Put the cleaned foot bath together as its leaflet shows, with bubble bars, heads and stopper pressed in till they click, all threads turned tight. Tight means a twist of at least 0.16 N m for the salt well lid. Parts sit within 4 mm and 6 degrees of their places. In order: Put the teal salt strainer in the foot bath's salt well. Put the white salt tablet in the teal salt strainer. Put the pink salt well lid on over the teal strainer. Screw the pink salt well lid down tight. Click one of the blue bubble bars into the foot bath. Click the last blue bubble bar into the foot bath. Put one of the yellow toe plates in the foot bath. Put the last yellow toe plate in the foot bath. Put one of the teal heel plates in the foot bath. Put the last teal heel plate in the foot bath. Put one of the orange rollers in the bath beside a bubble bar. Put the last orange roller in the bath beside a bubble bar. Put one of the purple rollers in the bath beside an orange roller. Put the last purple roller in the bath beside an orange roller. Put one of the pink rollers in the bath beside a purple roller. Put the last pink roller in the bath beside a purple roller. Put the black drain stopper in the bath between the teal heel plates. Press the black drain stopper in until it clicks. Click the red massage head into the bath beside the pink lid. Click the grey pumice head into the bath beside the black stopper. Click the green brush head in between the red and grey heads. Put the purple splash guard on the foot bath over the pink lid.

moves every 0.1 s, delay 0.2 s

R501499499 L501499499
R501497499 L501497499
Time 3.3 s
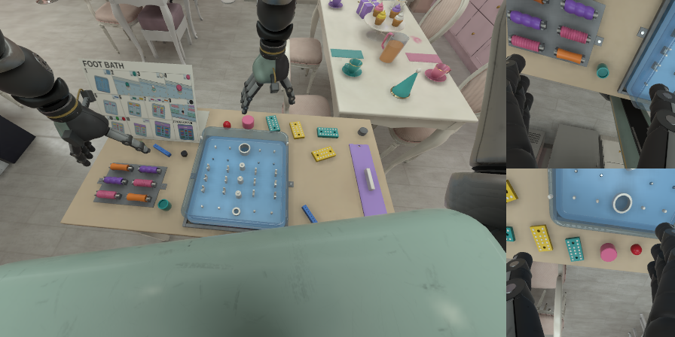C562 R512600362500600500401500488126t500425645i523574647m500574647r477574647e572506322 L408604320500600500599500513126t500576645i523426647m500426647r477426647e375498260

R501492499e499493501 L501491499e501492503
R501484498e499485501 L501483499e501484503
R501478498e499480501 L501478499e501479502
R502474499e499478500 L501473498e502477501
R502474499e498478500 L501473499e502477501
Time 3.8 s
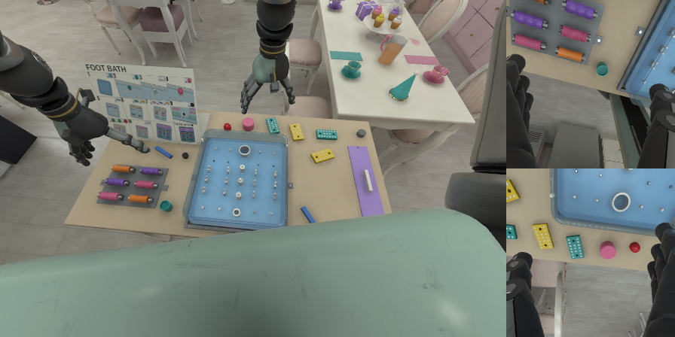C562 R512599362500600500401500488126t500425645i523574647m500574647r477574647e572506322 L407604320500600500599500513126t500576645i523426647m500426647r477426647e375498260

R501478499e498480501 L502478499e502479503
R501479499e498481501 L501480499e501480503
R501479499e498481501 L501479499e501480502
R501480499e498481501 L501479499e501480503
R501480499e498481501 L501479498e501480503
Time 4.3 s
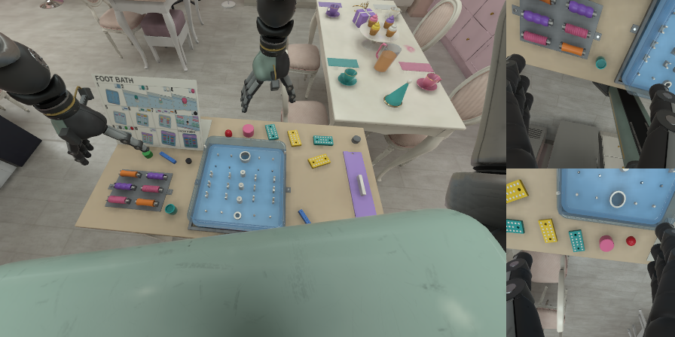C562 R512598362500600500401500488126t500425645i523574647m500574647r477574647e572505322 L408603320500600500599500513126t500576645i523426647m500426647r477426647e376498260

R501479499e498481501 L501479498e501480503
R501483499e498483502 L501483499e501481504
R501489499e498487503 L501489499e501486506
hold
hold
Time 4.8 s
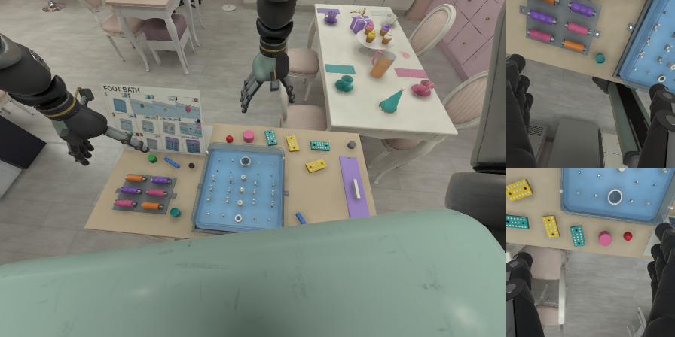C562 R512599363500600500401500488126t500425645i523574647m500574647r477574647e572506322 L407604320500600500599500513126t500576645i523426647m500426647r477426647e376499260

hold
hold
hold
hold
L500499499
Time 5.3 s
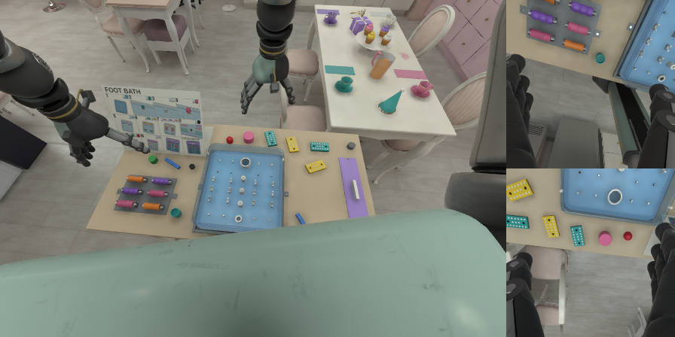C562 R512600362500600500401500488126t500425645i523574647m500574647r477574647e572506322 L407605320500600500599500513126t500576645i523426647m500426647r477426647e375498260

L496498498501499500500
L492498497501497501500
L489498496501496501500
L486498495502496501500e497499491
L484498493502495501500e497499488
